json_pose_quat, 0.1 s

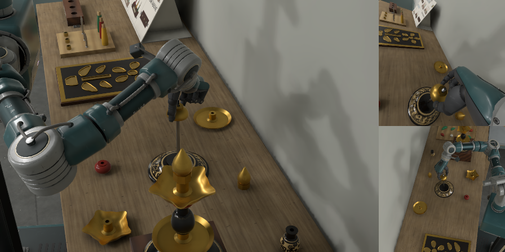R 464 -185 186, -18 10 -98, 49 87 -1, 29, tips 13 16 124, 15 75 125, 7 45 63, -10 43 56, -22 42 51. Base. Camera 402 -1246 888, 7 81 -58, 100 -8 0
{"arm": {"position": [0.464, -0.185, 0.186], "rotation": [0.099, -0.255, -0.962, -0.023], "gripper": 0.029, "thumb": [0.013, 0.016, 0.124], "index": [0.015, 0.075, 0.125], "middle": [0.007, 0.045, 0.063], "ring": [-0.010, 0.043, 0.056], "little": [-0.022, 0.042, 0.051]}, "base": [0.000, 0.000, 0.000]}

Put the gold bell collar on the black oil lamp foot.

{"arm": {"position": [0.464, -0.185, 0.161], "rotation": [0.128, -0.254, -0.958, -0.032], "gripper": 0.014, "thumb": [0.017, 0.045, 0.118], "index": [0.018, 0.049, 0.118], "ring": [-0.011, 0.042, 0.056]}, "base": [0.000, 0.000, 0.001]}
